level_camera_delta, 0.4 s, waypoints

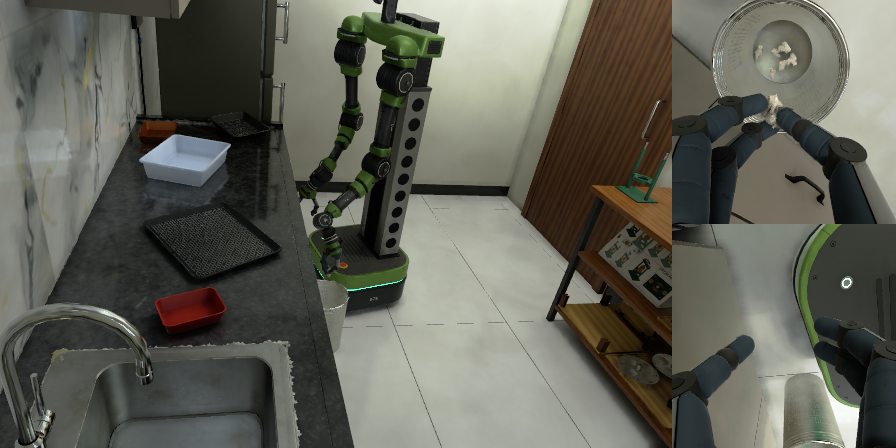R -16 1283 2315, 0 100 0, 99 0 14, 50, tips 0 -34 145, 12 33 147, -12 33 146. L 115 1282 1804, 0 100 0, 79 0 -62, 1, tips 0 2 146, 12 -22 146, -12 -10 150. Base. Camera 1709, 6 50 86, 99 -11 0

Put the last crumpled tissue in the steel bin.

R500500500500500500501t500500500i500500500m500500500 L501501498499499500499t500494497i500500500m500513495 B500500500
